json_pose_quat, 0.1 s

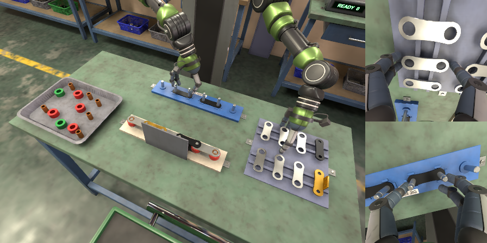R 268 -50 887, 8 -11 -99, -40 -92 7, 63, tips 0 -41 145, 12 46 147, -12 32 146. L 428 344 861, -2 0 -100, 97 -23 -2, 98, tips 0 58 145, 12 -57 146, -12 -57 147. Base. Camera 884 43 1439, -62 -9 -78, -18 98 2
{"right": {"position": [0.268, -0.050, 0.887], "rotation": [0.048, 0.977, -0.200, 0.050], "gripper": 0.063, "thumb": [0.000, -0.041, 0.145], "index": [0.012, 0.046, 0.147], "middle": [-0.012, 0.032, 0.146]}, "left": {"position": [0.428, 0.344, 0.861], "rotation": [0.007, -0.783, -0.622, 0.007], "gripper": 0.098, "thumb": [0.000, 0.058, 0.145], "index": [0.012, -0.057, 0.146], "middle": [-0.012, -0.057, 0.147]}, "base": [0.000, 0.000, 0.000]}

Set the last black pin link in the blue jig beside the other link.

{"right": {"rotation": [0.049, 0.977, -0.200, 0.050], "gripper": 0.049, "thumb": [0.000, -0.042, 0.145], "index": [0.012, 0.045, 0.147]}, "left": {"thumb": [0.000, 0.058, 0.146]}}
